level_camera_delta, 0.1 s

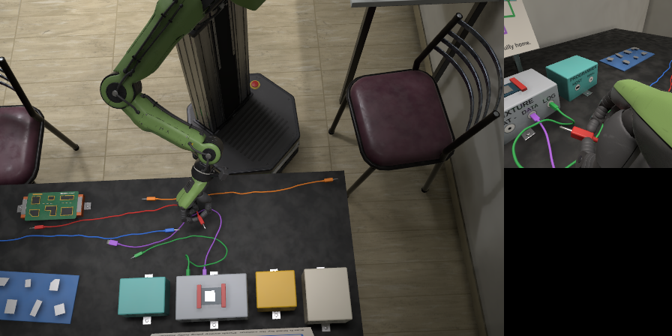R -178 1372 390, 23 85 -48, -88 -2 -47, 1, tips 18 35 106, 18 56 108, 6 46 62, -10 44 55. Base. Camera 1471, -2 93 37, 100 2 0

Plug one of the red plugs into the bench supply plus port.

R500500500500500500499t501509496i502491494m500500500r500500499 B500500500
